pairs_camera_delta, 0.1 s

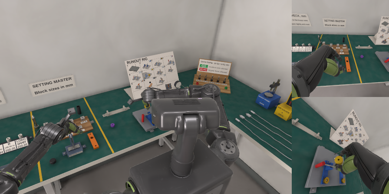R 6 50 1237, 13 65 75, -22 -72 66, 15, tips 15 26 124, 16 66 125, 6 46 63, -10 42 56, -22 42 51. L -317 153 960, 44 40 80, 68 44 -59, 11, tips 15 -29 124, 15 -65 125, 7 -44 74, -10 -40 66, -21 -39 60. Base. Camera 882, 2 -82 -57

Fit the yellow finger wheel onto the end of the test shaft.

R: position x=+44 y=-13 z=+21 rotation rx=-1.6 ry=+2.8 rz=-10.3 grip=-15 thumb thumb_x=+2 thumb_y=+20 thumb_z=-7 index index_x=+3 index_y=-21 index_z=-7 middle middle_x=+0 middle_y=+0 middle_z=+0 ring ring_x=+0 ring_y=+0 ring_z=+0 little little_x=+0 little_y=+0 little_z=+0 | L: position x=+0 y=+0 z=+0 rotation rx=+0.0 ry=+0.0 rz=+0.1 grip=+1 thumb thumb_x=+0 thumb_y=+0 thumb_z=+0 index index_x=+0 index_y=+0 index_z=+0 middle middle_x=+0 middle_y=+0 middle_z=-1 ring ring_x=+0 ring_y=+0 ring_z=+0 little little_x=+0 little_y=+0 little_z=+0
